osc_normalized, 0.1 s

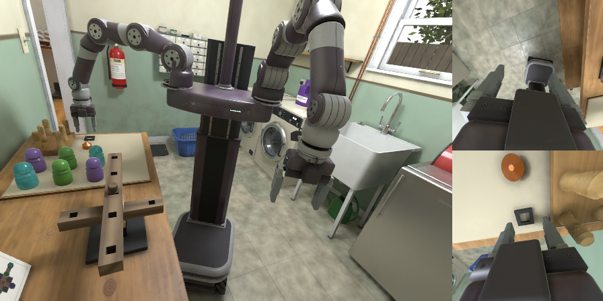R 19 -658 868, 0 0 -100, 50 -87 0, 61. L 513 249 1040, 0 0 -100, 0 -100 0, 94. Base. Camera 932 73 1351, -89 -2 -45, -10 98 15

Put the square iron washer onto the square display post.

[0.003, 0.004, 0.003, 0.000, 0.000, 0.000, -0.29, 0.004, 0.005, -0.003, 0.000, 0.000, 0.000, -1.00, 0.000, 0.000, 0.000]
